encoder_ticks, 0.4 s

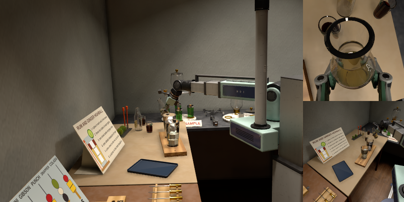R joints -31 90 79 84 8 -56 -39, 683 408 132, 43 39 -82, 86 -44 24, 49. Torso joints 685. Base. Camera -1237 1023 614, 95 -26 -20, -28 -96 -6
1697,3075,79,84,2137,1414,1609,49,685,0,0,2048

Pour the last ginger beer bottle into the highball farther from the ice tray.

1636,3110,55,61,1967,1279,1568,38,685,0,0,2048
